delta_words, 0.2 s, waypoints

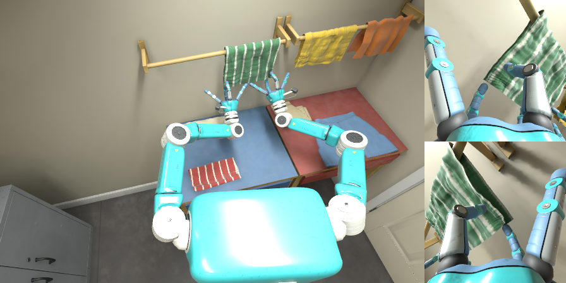R 234 727 843, -28 -49 82, -18 87 46, 44, tips 0 -29 123, 96 0 109, 0 28 123, -96 0 108. L 31 728 794, -13 -49 86, 10 -87 -48, 44, tips 0 28 123, 96 0 108, 0 -29 123, -92 0 112. Base. Camera 1868, -4 83 56, 100 5 0

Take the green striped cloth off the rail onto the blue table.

R up 4 open 1t500501500i499500500m500501500r500500500 L up 4 away 1 open 1t500500500i500500500m500500500r497500497 B500500500
